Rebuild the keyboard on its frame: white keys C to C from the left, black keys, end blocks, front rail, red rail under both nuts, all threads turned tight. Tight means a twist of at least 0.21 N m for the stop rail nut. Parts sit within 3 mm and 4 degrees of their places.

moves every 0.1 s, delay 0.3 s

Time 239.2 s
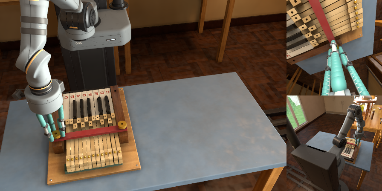C543 R427689409499600499553499415029e433570447

R500499499500512500500
R500499499500526500500
R500499499499538500500
R500500499499547500500
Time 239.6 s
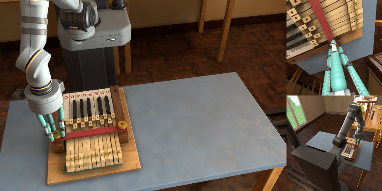C543 R427689409499600499552499415028e433570447

R500500499499551500500
R500500499499551499500
R500500499499552499500
R500500499499551500500
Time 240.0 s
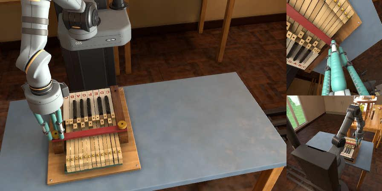C543 R427689409499600499501499400028e434571447

R500500499499551500500
R500500499499551500500
R500500499499551500500
R500500499499551500500
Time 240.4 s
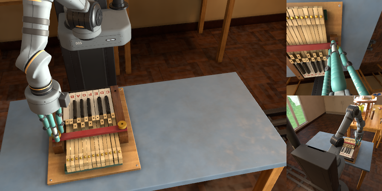C543 R427689409499600499430499428028e436572448

R500500499499552500500
R500500499498552500500e506504504
R500500499498552500500
R500500499499551500500
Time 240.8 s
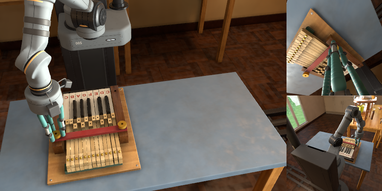C543 R427689409499600500400499498028e437573448

R500500499499551500500
R500500499499551500500
R500500499499551500500
R500500499499551500500
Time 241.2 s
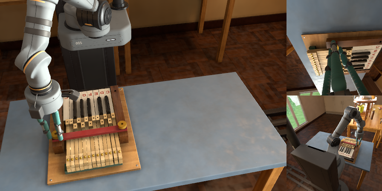C543 R427689409499600499428500569028e439574449

R500500500499551500500
R500500500499551500500
R500500500499551500500
R500500500499550500500
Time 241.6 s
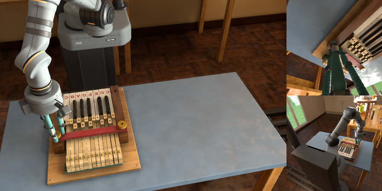C543 R427689409499600499497501600028e441575450

R500500500499541500500
R500500500499531500500
R500500500499518500500
hold
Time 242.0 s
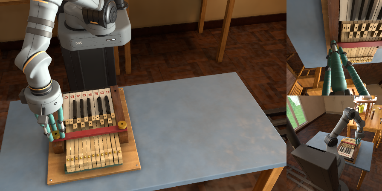C543 R427689409499600499568501574028e442577451

hold
R500500499500501500510
R500500499500501500509
hold
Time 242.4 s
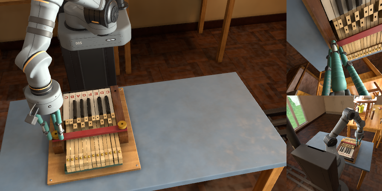C543 R426689409499600499586502551028e442577452

hold
hold
hold
R501489501
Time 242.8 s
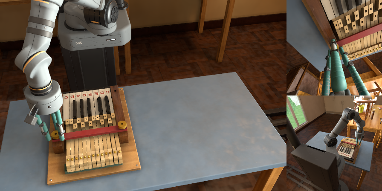C543 R426689409499600499586502551037e442577451

R501476501500500500533
R499467502
R498463504
R498462508
R498463513
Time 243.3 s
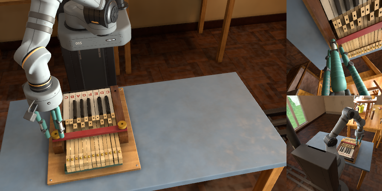C543 R427684409499600498586502550038e443574454

R497466516
R497470516
R498477513
R499484509
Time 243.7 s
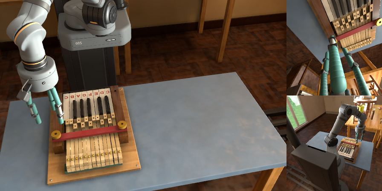C543 R426667413499600498586502550069e445566462

R499492505
hold
hold
hold
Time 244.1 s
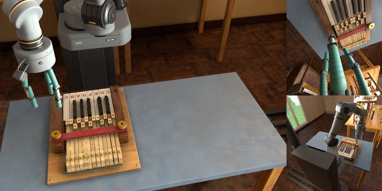C543 R425657419499600498586502550070e446561470

hold
hold
hold
hold
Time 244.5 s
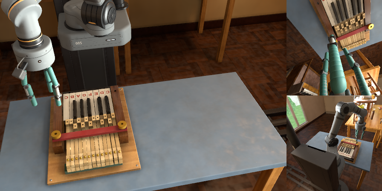C543 R425656419499600499586502551070e446561470

hold
hold
hold
hold
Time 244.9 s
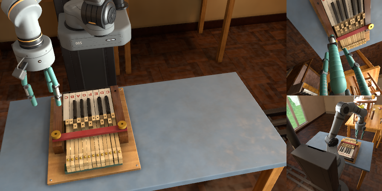C543 R425656419499600499586502551070e446561470

hold
hold
hold
hold
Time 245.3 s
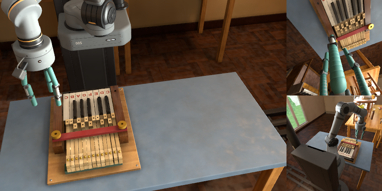C543 R425656419499600499586502550070e446561470

done
